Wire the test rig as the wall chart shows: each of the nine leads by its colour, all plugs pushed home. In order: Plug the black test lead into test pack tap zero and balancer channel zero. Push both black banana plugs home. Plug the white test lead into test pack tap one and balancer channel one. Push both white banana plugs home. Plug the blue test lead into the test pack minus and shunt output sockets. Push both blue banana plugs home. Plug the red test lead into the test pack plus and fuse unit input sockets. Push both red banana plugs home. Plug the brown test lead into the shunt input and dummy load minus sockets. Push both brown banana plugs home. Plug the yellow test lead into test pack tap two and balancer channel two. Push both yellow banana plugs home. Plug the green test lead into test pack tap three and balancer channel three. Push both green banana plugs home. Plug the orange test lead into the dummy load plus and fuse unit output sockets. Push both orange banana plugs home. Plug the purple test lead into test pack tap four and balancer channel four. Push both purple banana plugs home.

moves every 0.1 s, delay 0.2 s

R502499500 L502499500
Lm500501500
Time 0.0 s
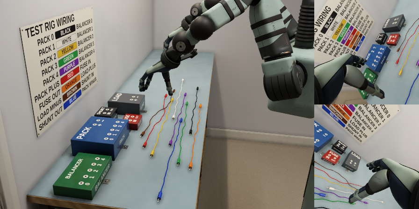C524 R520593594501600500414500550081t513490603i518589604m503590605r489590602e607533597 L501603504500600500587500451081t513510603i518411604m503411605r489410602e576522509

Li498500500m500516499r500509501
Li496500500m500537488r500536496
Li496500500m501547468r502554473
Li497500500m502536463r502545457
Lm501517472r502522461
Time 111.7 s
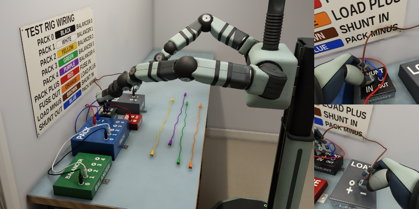C524 R471647620476585453410499543009t514524605i514554606m506537554r492535548e562570658 L442649583496585553600501507008t512475604i513445605m506463554r491464548e528589523

R500514497m500500505r500500504 L502513503m500499506r500501504
R502518499m499501505 L502518500m500499504r500501503
R502519498 L503518500m499499504r500501502
R501518499m499501504 L503517501m499499505
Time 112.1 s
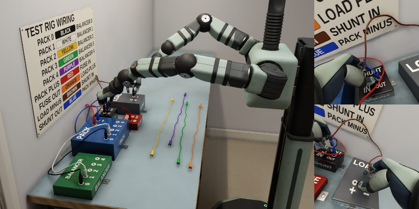C524 R470649618480590461410499544013t513521605i513558606m506536560r492534554e559569650 L442651586496590544600501508012t512478604i513443605m506464560r491466554e529589532

R502517499 L503517501
R502517500m500501504 L502517500m500499506
Rm500501505
R501514501499500498500r500499502 Lm500498506
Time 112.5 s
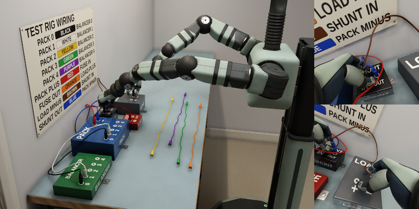C524 R470651617479590461410498544013t513521605i513558606m505536561r492534554e557571649 L443654586495590544600502508012t512478604i513443605m505464561r491467555e529592533

hold
R501509501 L501511500
R501498501 L500500499m500498507
R501484502m501500504 L500486499
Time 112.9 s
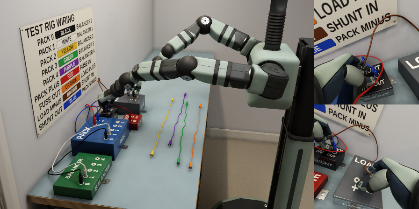C524 R470652617479590462410498544013t513521605i513558606m505536562r492533555e557572648 L442654586495590543600502508012t512478604i513443605m505464561r491467555e529592534

R500466502 L500467499
R502451501r500501499 L502452499
R504449500m500500499 L504449499m500500499
R504458499m499500497 L504457499m500501496
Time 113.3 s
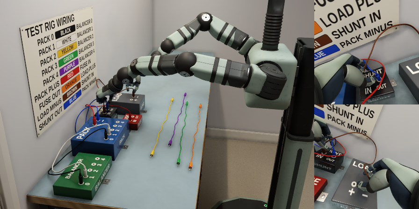C524 R470641618481590461410500544013t513521605i513558606m506536566r492533556e561565649 L441643586497590543600500508013t512478604i513443605m505462567r491467555e530584532

R502476499 L502476499
R500492500 L501493499m500501497
Rm500500499
hold
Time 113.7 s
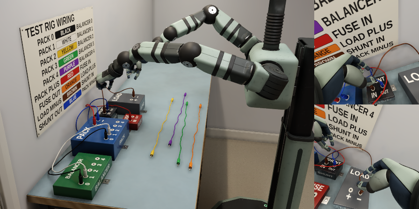C524 R471629618480590461410500544013t513521605i513557606m505536563r492534555e564559649 L442632586496590544600500508012t512478604i513443605m505463564r491467555e531579533

R502499499
hold
L503499499
R502499499 L503499498
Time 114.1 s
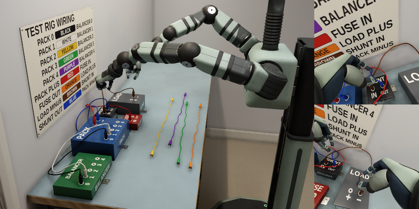C524 R470629618481590461410500544013t513521605i513557606m505537563r492534555e565559649 L442632586497590544600500508012t512478604i513443605m505463563r491467555e531579533

hold
L502499499
hold
hold
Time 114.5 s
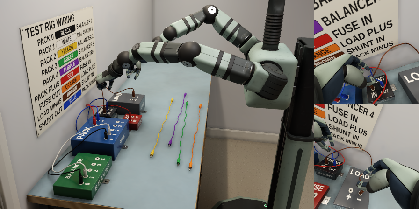C524 R471629618481590461410500544013t513521605i513557606m505537563r492534555e565559648 L442632586497590544600500508012t512478604i513443605m505463563r491467555e531578532

R511504506507499498500 L513504486493502500500e500494489
R522508512514497495500e503492496 L524507472485503501500e503483478
R531511515520496493500e505489492 L534509461479504501500
R535513517523496492500 L539511457476504501500
R537516520525495492500 L541514454474504501500
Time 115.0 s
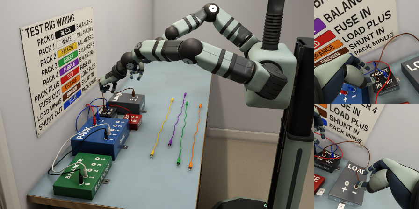C524 R478633623487596476409498541013t513521605i513557606m505537563r492534555e567555647 L450635576497596527600502504012t512478604i513443605m505463563r491467555e533571524

R537518521525495492500 L541516453473505501500
R538519521525495491500 L541517453473505501500
R537518520525496491500 L541516453473505501500
R537519520526495491500 L541517453473504501500
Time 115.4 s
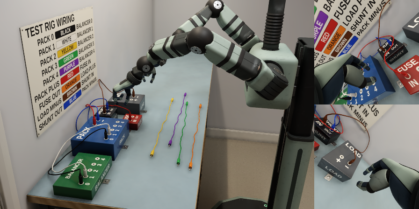C524 R491639631497600506406495534013t513521605i513557606m505537563r492534555e569551642 L465640558496600495600504497012t512478604i513443605m505463563r491467555e537563519

R537520520525495492500 L541517454474504501500
R535520519523496492500 L539517457475504501500e502497508
R532519518521497493500 L535517461477504501500
R529517516519497493500 L531517465480504501500
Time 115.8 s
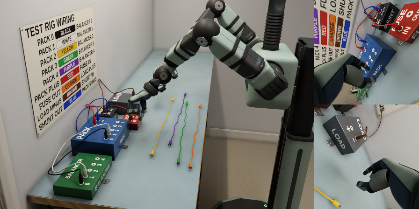C524 R507647641507591541403496525013t513521605i513557606m505537563r492534555e568549631 L481647537492591459599503489012t512478604i513443605m505463563r491467555e542556518

R525516514517497494500 L527516469483503501500
R521516512514497495500 L523515474485502501500
R517516509511498497500e486520491 L518514480488501500500
R510510505506499498500e490515499 L511509489493501500500
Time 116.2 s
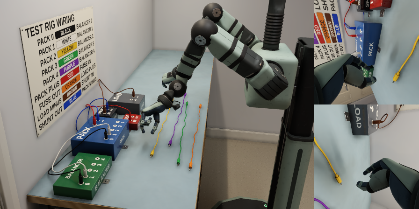C524 R518653648512576564402499520013t513521605i513557606m505537563r492534555e563554621 L493653522488576436599501483012t512478604i513443605m505463563r491467555e541557523

L505503497
hold
hold
hold
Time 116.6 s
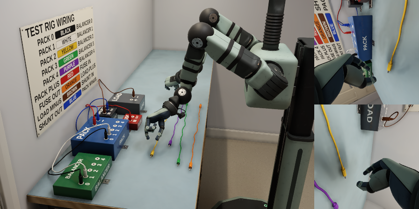C524 R521656650513571570402500518013t513521605i513557606m505537563r492534555e560559618 L497656518487571430598500482012t512478604i513443605m505463563r491467555e539561528

R501500500
R501501501 L500500501
R501502502 L499500501
L499500501
hold
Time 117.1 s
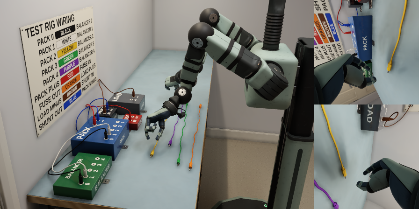C524 R521657650513571570402500518013t513521605i513557606m505537563r492534555e559560618 L496656518487571430598500482012t512478604i513443605m505463563r491467555e539561528

hold
R501501500i500498500 L501501500i499498500
R500511500t500502499i500497499 L502511501t500499500i499502500
R500521500t500507499i500492498m500500499r500500499e486522504 L502522501t501496499i500503499m500500499
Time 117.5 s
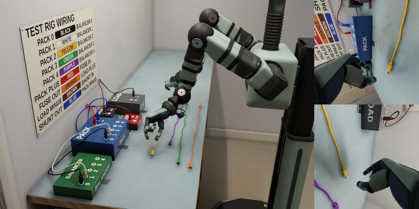C524 R521657650513571569402500518013t513521605i513557606m505537563r492534555e559560618 L496656519487571430598500482012t512478604i513443605m505463563r491467555e539561528

R500526500t500501500i500499500m500501500r500499500e484527509 L501527501t500499500i500500501
R500524501m500500501e486527508 L501526501i500499500
R501521500m500500501r500500501 L502522500t500496499i500504499r500500499
R502516500t500500501i500499500 L502516500t500500501i500501500r500499500
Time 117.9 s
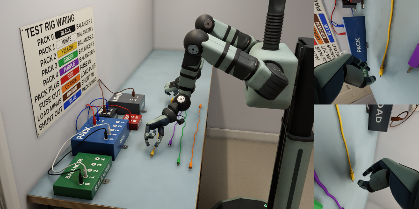C524 R521666650513571569402500518007t513525604i513553605m505537562r492534555e555567620 L496665519487571430598500482010t513476604i513444605m505463562r491467555e536567531

R502512499t500504500i500495500 L502512500t500497500i500503500
R501508500t500505500 L501509500t500497501i500502501r500500501
R501505500t500506500i500495500 Lt500495500i500504500
Rt500505500i501494500 L501502500t501495500i501504500
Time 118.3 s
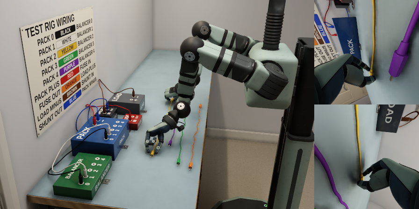C524 R521672650513571570402500518005t512526605i513551606m505537563r492534556e552574620 L496672519487571430598500482007t512474605i513446605m505463562r491466555e533575534

Rt500505500i501494500 Lt501494500i501505500
Rt501503499i501496499 Lt501494500i501505500
Rt501508497i501491496m500500498r500500498 Lt501499500i501506500
Rt502513495i503487494m500500497 Lt501495498i501506498r500500499
